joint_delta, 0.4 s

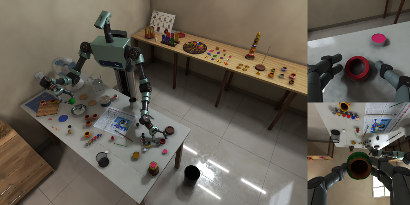R joints 38 21 90 79 -101 -146, 586 -166 342, 16 84 -53, -99 16 -5, 37, tips 0 -27 146, 12 26 146, -12 27 147. L joints 21 21 56 -35 -54 156, 586 597 23, 35 74 -57, 84 -52 -16, 65, tips 0 42 146, 12 -41 147, -12 -40 147. Torso joints 725. Base. Camera 1410 788 1377, -66 -20 -72, -25 97 -3

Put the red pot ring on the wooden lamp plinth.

R500500500500500500485t500514496i500489497m500488497 L500500500500500499480t500487499i500512499m500512499 B500500500
